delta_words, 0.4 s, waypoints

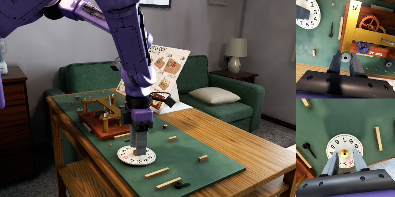R -19 341 633, 0 100 0, 35 0 -94, 40. L -32 266 818, -1 100 0, -54 0 84, 26. Base. Camera 1179, 1 30 95, 100 -3 0

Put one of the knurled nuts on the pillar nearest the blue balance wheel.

R right 0 L down 7 close 26 B500500500
